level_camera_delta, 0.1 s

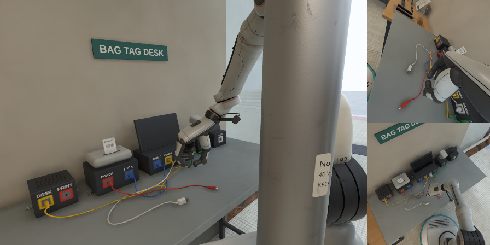R 16 321 706, -7 100 3, -97 -6 -22, 0, tips 24 53 155, 26 80 156, 9 62 105, -14 57 94, -30 56 85. Base. Camera 1268, -1 20 98, 100 5 0

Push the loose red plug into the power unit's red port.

R523500502498467493501i500500500m500500500r500500500l500500500 B500500500
